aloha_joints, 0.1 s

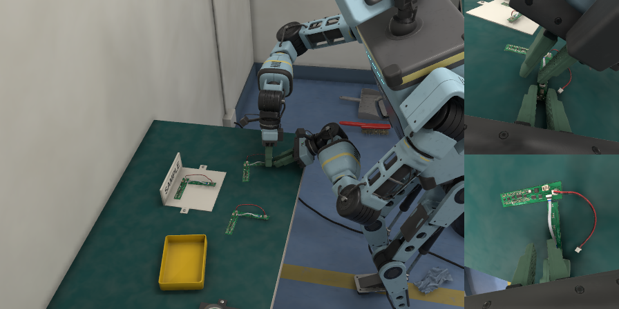R joints 84 37 -87 107 -115 63 77, 451 -81 28, 12 33 -94, -8 -94 -34, 18. L joints 57 5 -91 100 -23 -86 -97, 417 -89 15, 85 -16 -50, -19 -98 -1, 15. Torso joints 457. Base. Camera 605 1305 1289, -2 -75 -66, -99 10 -8
[0.991, 0.090, -1.595, 1.751, -0.408, -1.505, -1.685, 0.13, 1.462, 0.644, -1.521, 1.868, -2.000, 1.102, 1.344, 0.16, 0.457, 0.000, 0.000, 0.000]

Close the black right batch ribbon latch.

[0.991, 0.090, -1.596, 1.752, -0.413, -1.507, -1.685, 0.00, 1.459, 0.642, -1.523, 1.859, -2.001, 1.097, 1.338, 0.16, 0.456, 0.000, 0.000, 0.000]
